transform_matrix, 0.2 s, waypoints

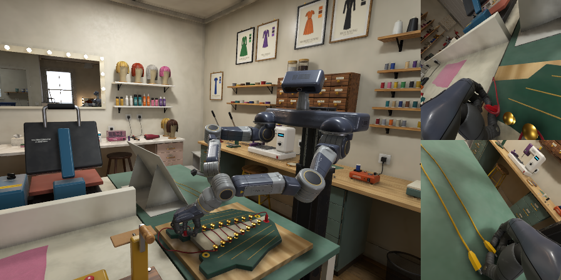R 430 -161 875, 0 -1 -100, -80 -60 1, 3, tips 17 33 106, 18 60 107, 7 43 74, -10 40 66, -21 39 59. L 725 88 914, 7 -6 -100, -74 66 -9, 6, tips 17 -31 105, 18 -59 108, 7 -45 63, -10 -43 56, -22 -42 51. Base. Camera 1050 763 1380, -52 -84 -17, -85 53 3
right matrix: 0.596 -0.803 -0.001 0.430 -0.803 -0.596 -0.010 -0.161 0.007 0.006 -1.000 0.875; gripper: 0.003; thumb: 0.017 0.033 0.106; index: 0.018 0.060 0.107; middle: 0.007 0.043 0.074; ring: -0.010 0.040 0.066; little: -0.021 0.039 0.059
left matrix: -0.664 -0.744 0.070 0.725 -0.747 0.662 -0.056 0.088 -0.004 -0.089 -0.996 0.914; gripper: 0.006; thumb: 0.017 -0.031 0.105; index: 0.018 -0.059 0.108; middle: 0.007 -0.045 0.063; ring: -0.010 -0.043 0.056; little: -0.022 -0.042 0.051
base: 0.000 0.000 0.000

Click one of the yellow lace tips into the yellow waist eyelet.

right matrix: 0.597 -0.802 0.001 0.431 -0.802 -0.597 -0.004 -0.160 0.004 0.001 -1.000 0.872; gripper: 0.000; thumb: 0.018 0.039 0.103; index: 0.019 0.053 0.104; middle: 0.007 0.043 0.073
left matrix: -0.663 -0.745 0.067 0.725 -0.748 0.661 -0.055 0.088 -0.003 -0.087 -0.996 0.915; gripper: 0.011; thumb: 0.017 -0.028 0.106; index: 0.017 -0.065 0.108; middle: 0.007 -0.044 0.069; ring: -0.010 -0.041 0.060; little: -0.022 -0.041 0.054
base: 0.000 0.000 0.001
